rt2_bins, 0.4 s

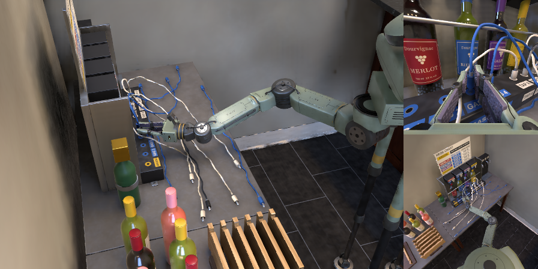R 1053 -100 881, 100 -7 -4, -7 -100 2, 14. Base. Camera 651 1219 1924, 10 -78 -62, -99 -10 -3

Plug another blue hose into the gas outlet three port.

0 128 128 108 127 133 128 255 128 128 128
